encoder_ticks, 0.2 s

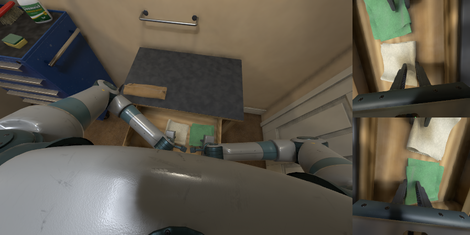R joints 35 36 -106 124 3 -82 12, 321 -122 661, 36 7 -93, 93 0 36, 29. L joints 51 20 -126 121 11 -84 34, 316 60 661, 35 -7 -93, -94 0 -35, 29. Torso joints 770. Base. Camera 113 9 1472, 41 6 -91, 15 -99 0
2442,2456,847,3456,2086,1111,2189,29,2625,2278,617,3422,2175,1094,2436,29,770,0,0,2048

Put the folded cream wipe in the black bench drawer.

2442,2460,849,3464,2104,1114,2187,32,2624,2279,619,3430,2182,1093,2436,30,769,0,0,2048
